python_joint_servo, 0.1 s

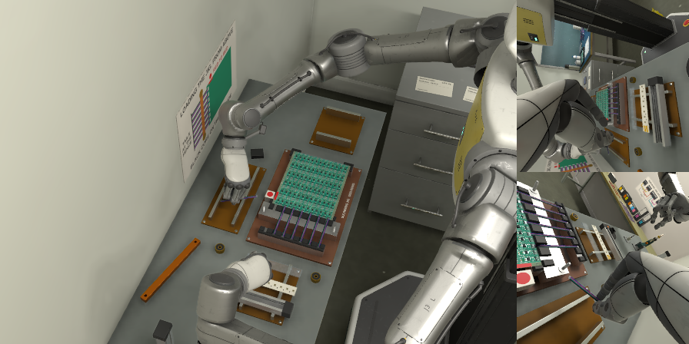R joints 63 22 -68 67 104 -56 -83, 660 46 83, 18 16 -97, -49 87 5, 0, tips 17 40 134, 17 60 136, 6 47 77, -11 44 68. L joints 25 66 -33 82 -56 80 31, 541 333 211, 43 -48 -76, 74 67 0, 2, tips 16 -37 134, 17 -65 135, 7 -47 80, -11 -43 71. Torso joints 821. Base. Camera 318 1043 1465, 17 -62 -77, -96 -28 1
right.servo_j([1.094, 0.386, -1.188, 1.168, 1.819, -0.980, -1.457])
right.gripper.move(0.000)
right.move_thumb(0.017, 0.040, 0.134)
right.move_index(0.017, 0.060, 0.136)
right.move_middle(0.006, 0.047, 0.077)
right.move_ring(-0.011, 0.044, 0.068)
left.servo_j([0.431, 1.155, -0.567, 1.436, -0.986, 1.400, 0.535])
left.gripper.move(0.002)
left.move_thumb(0.016, -0.037, 0.134)
left.move_index(0.017, -0.065, 0.135)
left.move_middle(0.007, -0.047, 0.080)
left.move_ring(-0.011, -0.043, 0.071)
torso.move(0.821)
base.move(0.000, 0.000, 0.000)

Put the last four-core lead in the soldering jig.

right.servo_j([1.111, 0.366, -1.200, 1.150, 1.875, -1.089, -1.596])
right.move_thumb(0.017, 0.043, 0.134)
right.move_index(0.017, 0.057, 0.135)
left.servo_j([0.430, 1.153, -0.568, 1.435, -0.987, 1.399, 0.533])
left.gripper.move(0.003)
left.move_index(0.016, -0.065, 0.135)
left.move_ring(-0.011, -0.043, 0.070)
torso.move(0.822)
